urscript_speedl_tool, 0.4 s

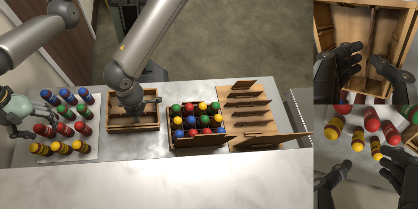R -357 557 153, 20 96 -21, 75 -1 66, 48, tips 0 -33 145, 23 32 146, 0 32 146, -23 32 146. L -71 681 265, -1 98 18, 7 18 -98, 13, tips 0 16 145, 23 -14 147, 0 -14 147, -23 -14 147. Base. Camera 769, 1 92 39, 100 -1 0

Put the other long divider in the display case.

speedl(in_tool([0.000, 0.000, 0.000, 0.00, 0.00, 0.00]), a=5) # right
rq_move(159) # right
set_thumb([0.000, 0.000, 0.000]) # right
set_index([0.000, 0.000, 0.000]) # right
set_middle([0.000, 0.000, 0.000]) # right
set_ring([0.000, 0.000, 0.000]) # right
speedl(in_tool([0.157, -0.047, -0.117, 0.00, 0.00, 0.00]), a=5) # left
rq_move(227) # left
set_thumb([0.000, -0.003, 0.000]) # left
set_index([0.000, 0.000, 0.000]) # left
set_middle([0.000, 0.000, 0.000]) # left
set_ring([0.000, 0.000, 0.000]) # left
set_base([0.000, 0.000, 0.000])
